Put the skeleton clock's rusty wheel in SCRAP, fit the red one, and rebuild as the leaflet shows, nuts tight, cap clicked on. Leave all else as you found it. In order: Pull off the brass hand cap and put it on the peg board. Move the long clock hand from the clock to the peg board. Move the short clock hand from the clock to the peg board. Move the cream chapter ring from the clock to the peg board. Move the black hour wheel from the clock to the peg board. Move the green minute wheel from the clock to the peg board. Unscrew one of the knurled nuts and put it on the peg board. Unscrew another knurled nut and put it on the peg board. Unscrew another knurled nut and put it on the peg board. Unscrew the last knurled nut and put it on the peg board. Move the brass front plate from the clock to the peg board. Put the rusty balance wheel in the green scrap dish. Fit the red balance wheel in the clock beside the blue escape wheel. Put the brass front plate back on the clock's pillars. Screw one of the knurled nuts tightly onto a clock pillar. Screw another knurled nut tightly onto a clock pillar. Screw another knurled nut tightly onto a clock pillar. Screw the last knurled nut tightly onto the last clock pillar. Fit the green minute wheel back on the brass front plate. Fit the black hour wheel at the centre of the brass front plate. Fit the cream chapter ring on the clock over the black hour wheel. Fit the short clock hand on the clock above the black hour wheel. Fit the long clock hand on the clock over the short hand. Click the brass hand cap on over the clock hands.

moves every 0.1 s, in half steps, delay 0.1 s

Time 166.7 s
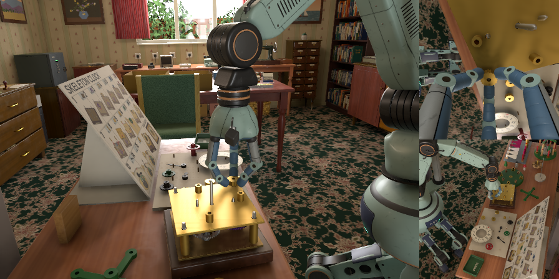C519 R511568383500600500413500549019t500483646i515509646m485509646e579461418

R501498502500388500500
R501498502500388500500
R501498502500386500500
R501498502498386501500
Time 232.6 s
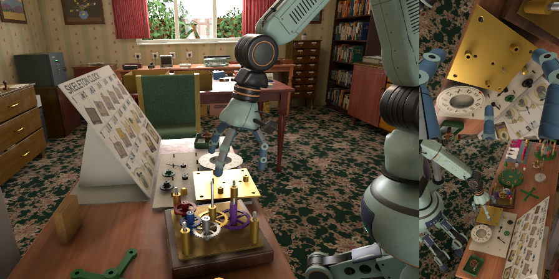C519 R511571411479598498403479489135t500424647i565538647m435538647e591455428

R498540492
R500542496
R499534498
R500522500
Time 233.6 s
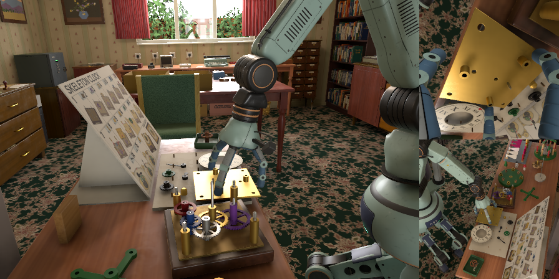C519 R511582410479598498403479489135t500424647i565538647m435538647e584458427

Ri490494500m510494500
Rt500507500i499499500m501500500
Rt500498501i497499501m502500501
Rt500500502i487493502m512494502
Rt500510502i477487501m523487501
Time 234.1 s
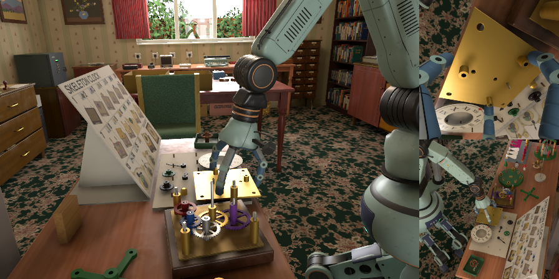C519 R511582410479598498403479489120t500435647i560534646m440535647e584458427

Rt500517501i470484500m529484500
hold
hold
hold
R500494500m529487500
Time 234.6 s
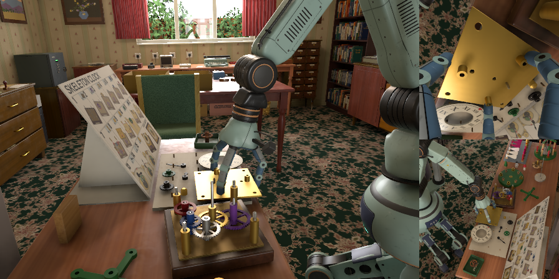C519 R511582410479598498403479489115t500435648i558531647m441532647e584458427

R500488500
R500480500
R500470500
R500460500
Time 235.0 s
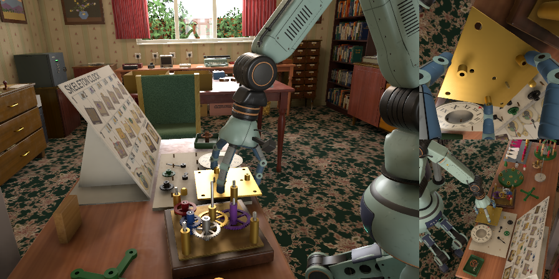C519 R511580410480598498403480489116t500435648i558531647m441532647e585458427

R502448499498498501500
R502442499
R500438500500498500500
R499432494500496500500i471488500
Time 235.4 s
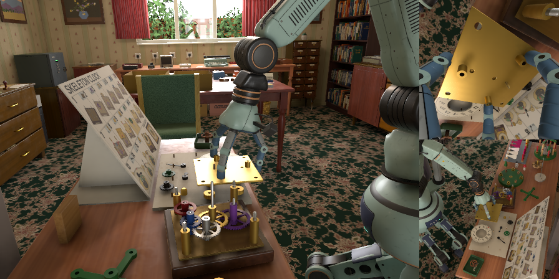C519 R511571410480598497403479488116t500435648i558531647m441532647e591455428

R497428486
R497432468500496500500
R490438447500496500500
R486458426500494500500
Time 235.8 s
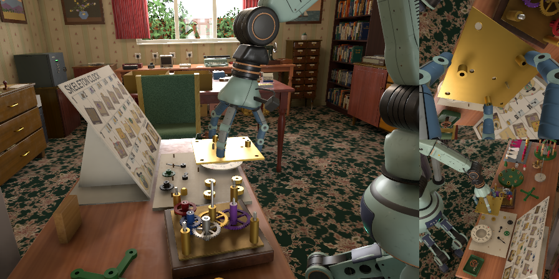C519 R511557406480598497403480486116t500435648i558531647m441532647e597453429

R485478415
R486490413498496501500
R488494421498496501500
R489498427498496501500
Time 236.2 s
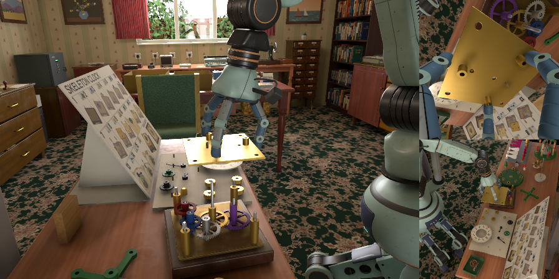C519 R507551389480598497404480483116t500435648i558532647m441532647e593454425

R488498434499496503500
R491498444499496503500
R493500452498496501500
R494502458
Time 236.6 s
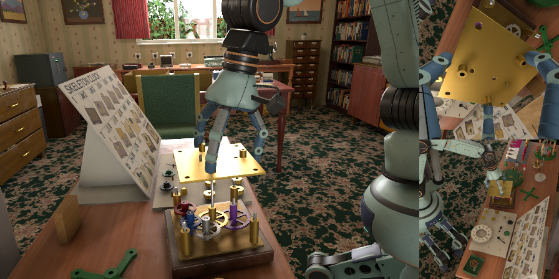C519 R505552374480598496404480480116t500435648i558532647m441532647e587457419

R493504465
R498510479
R499510489498498501500
R501506497i472487499m530488500
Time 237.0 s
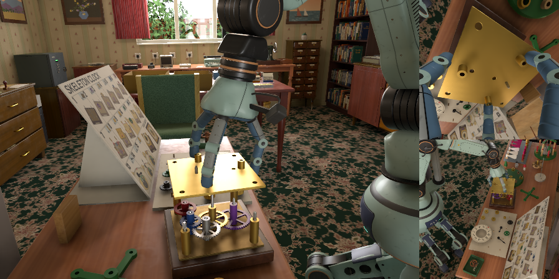C519 R503554367480598496404480479116t500435648i558532647m441532647e583459416

hold
R501494502501500502500
R500494500
hold
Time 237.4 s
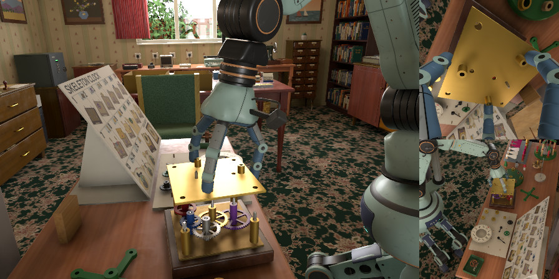C519 R503555366480598495405480478116t500435648i558531647m442532647e582459415

hold
R503496501
R503500501
R502502499
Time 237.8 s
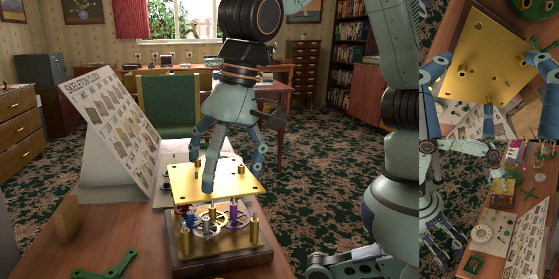C519 R503556366480598495405479478116t500435648i558531647m442532647e582459415

R500504500
R500506500
R503506501
R503506501
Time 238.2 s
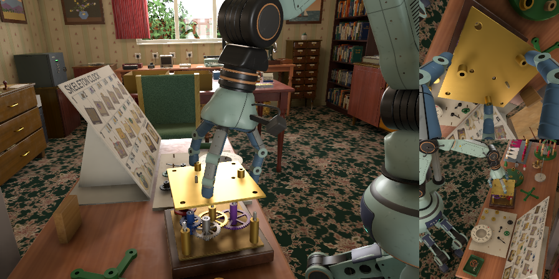C519 R503558366480598495405479478116t500435648i558531647m442532647e582460415

R501506502
R500506500
R502506499
R503506501i471488499
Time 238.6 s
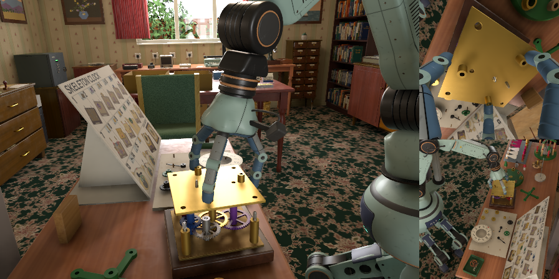C519 R503560366480598495405479478116t500435648i558531647m442532647e581460414

R501506502
R500506500
R500506500
R501504502
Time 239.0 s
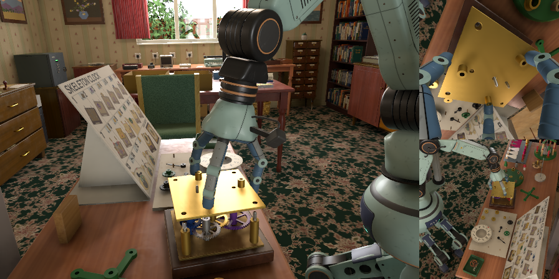C519 R504563366480598495405480478116t500435648i558531647m442532647e580461414

R501504502
R502504499
R502506499
R501506502
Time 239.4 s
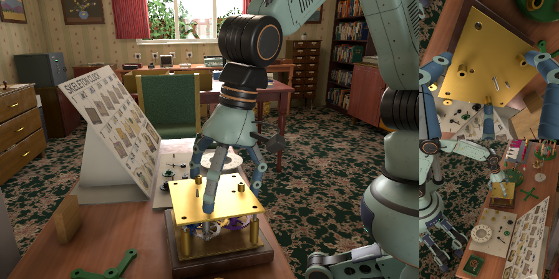C519 R504565366480598495405479478116t500435648i558531647m442532647e579461413

R501506502
R501506502
R500506500
R500506500
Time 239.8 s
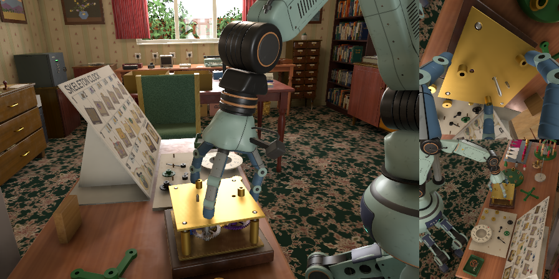C519 R504567366480598495405479478116t500435648i558531647m442532647e579462413

R503504501
R503504501
R500504500i471489499
R500502500
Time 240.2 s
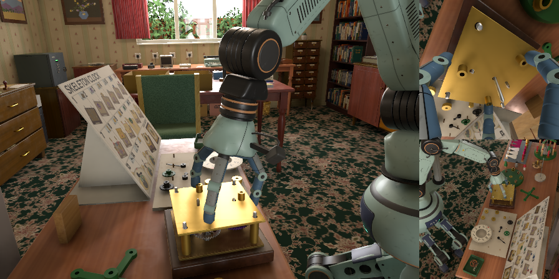C519 R504569366480598495405479478116t500435648i558531647m442532647e578462413

hold
hold
R500496500
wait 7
R500500500t500511501i479492501m521491501
R500502500t500503501i494498501m506497501
Rt500499500i501501500m499501500
R503502501t500497500i503502500m497502500
Rt500494500i504503500m496503500
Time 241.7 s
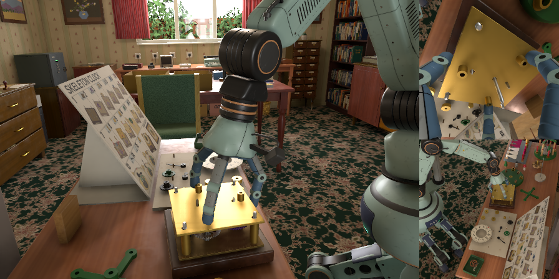C519 R504569366480598495405479478118t500434648i559533647m440533647e578462412

R500502500t500492499i505504500m495504500
Ri503503500m498502500
hold
Rm501500500
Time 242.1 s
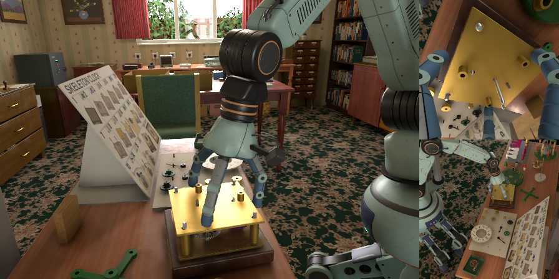C519 R504570366480598495405479478132t500426647i565537647m435537647e577462412

hold
R500494500
R500478500
R500464500
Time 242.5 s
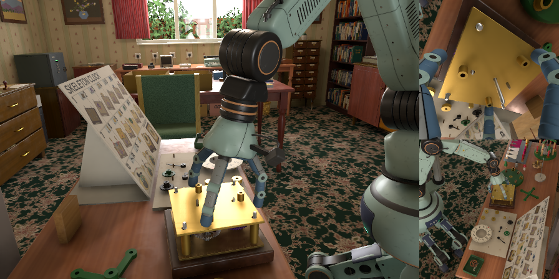C519 R504569366480598495405479478133t500425647i565537647m436537647e578462412

R500460500
R500462500
R500478500
hold
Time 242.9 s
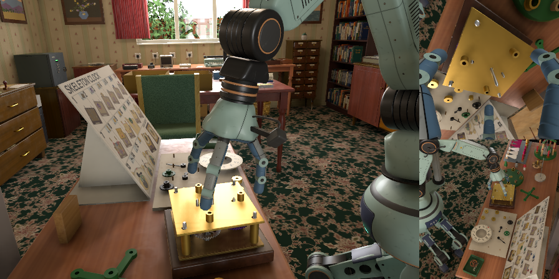C519 R504561366480598495405479478133t500425647i565537647m436537647e581460414

R500500500
hold
R502496504t500507500i495497500m506497500
R505480513501502497500t500512500i490495500m510495500
R508466532502504495500t500511500i491495500m510495500
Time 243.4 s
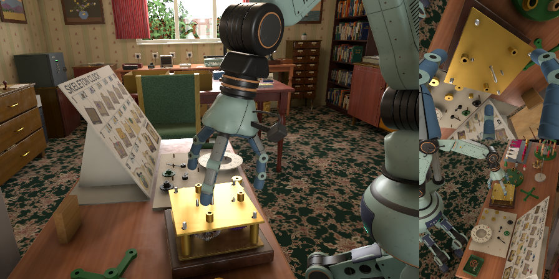C519 R504560367480598495405479478129t500427647i563536647m437536647e581460415

R514468565501504493500t500507500i491495500m510494500
R520482593502506490500t500504500i491495500m510494500
R525492607502506490500t500504500i491494500m510494500
R526498609502506490500t500506500i491494500m510494500
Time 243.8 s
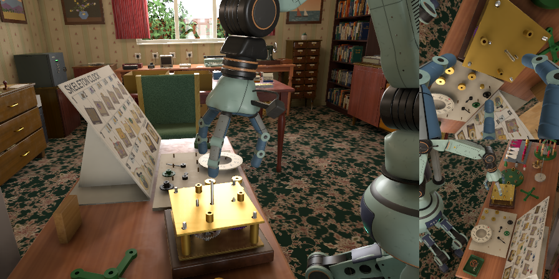C519 R507554380485599497403484481103t500439647i551530647m450529647e587457421

R526500609503506492500t500508500i490494500m510494500
R526506609504506491500t500508500i490495500m510494500
R523524599503506489500t500508500i490494500m510494500
R519546583503506489500t500508500i489494500m511494500
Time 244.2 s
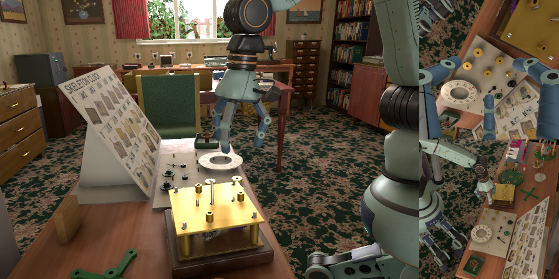C519 R513554403491600498402491485079t500447647i540523647m462522647e594454428

R512572557503504492500t500511500i489494500m511494500
R507584530503504492500t500512500i489494500m509495500
R501574511503504492500t500513500i495497500m505497500
R499556503502504495500t500513500i495497500m503498500
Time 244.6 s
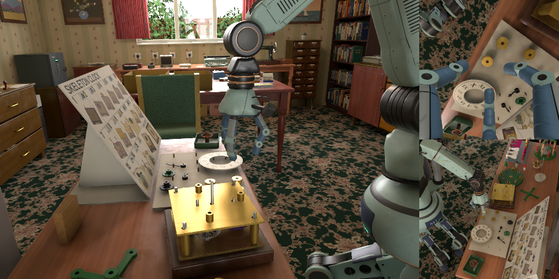C519 R516568416498600499401498489051t500460647i527516647m475515647e589456429

R500528500t500503499i496497499m504497499
Rt500507497i487492495m512493495
Rt500505498i495497498m505497498
Rt500511497i491495496m509495496
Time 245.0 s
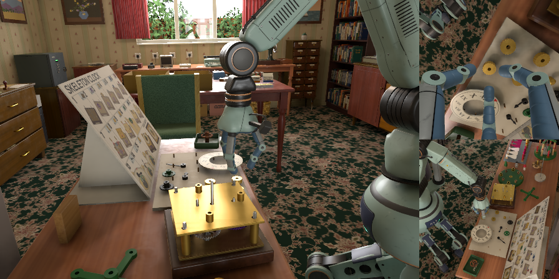C519 R516576417500600500400500490034t500470646i520511646m481511646e584458428

R500506500t500501502i506504503m494504503
R498524501t500501500i499500500m500500501
R497540504t500497502i507504503m492504503
R498540501m495503501
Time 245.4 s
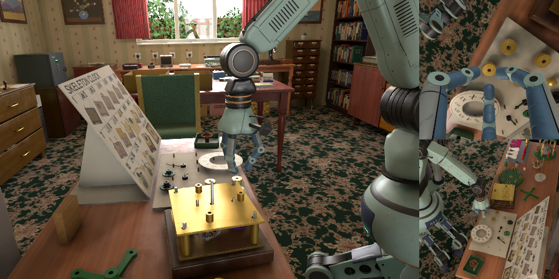C519 R516578417500600500400500490027t500476646i518510645m483510645e582459428

R500532500
R500518500
hold
hold
